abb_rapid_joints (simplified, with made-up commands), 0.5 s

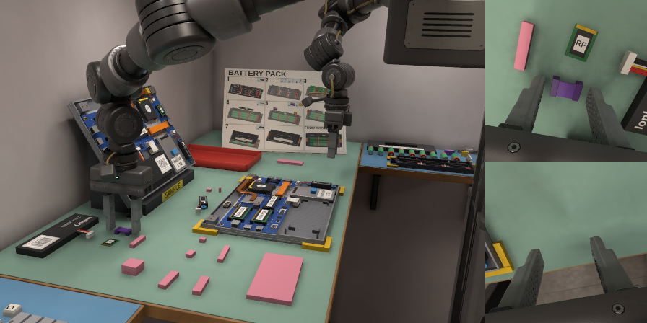R joints 75 52 -123 136 -61 -38 -16, 268 -323 898, 0 0 -100, 5 -100 0, 50. L joints 71 17 -103 53 -65 -4 42, 595 226 839, 0 0 -100, 100 8 0, 45. Torso joints 871. Base. Camera 95 987 1222, 30 -91 -27, -95 -32 3
T_ROB_R: MoveAbsJ [74.7,52.2,-123.3,135.9,-61.5,-38.3,-16.3], v10, fine, tool0;
T_ROB_R: g_MoveTo 49.9;
T_ROB_L: MoveAbsJ [70.7,16.6,-102.8,53.0,-64.5,-4.3,42.0], v10, fine, tool0;
T_ROB_L: g_MoveTo 44.7;
Set_torso [871.0];
Set_base [0.0,0.0,0.0];

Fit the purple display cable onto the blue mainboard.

T_ROB_R: MoveAbsJ [74.6,52.2,-123.3,135.9,-61.4,-38.3,-16.4], v10, fine, tool0;
T_ROB_L: MoveAbsJ [70.4,16.7,-102.7,53.0,-64.0,-4.3,41.8], v10, fine, tool0;
T_ROB_L: g_MoveTo 26.7;
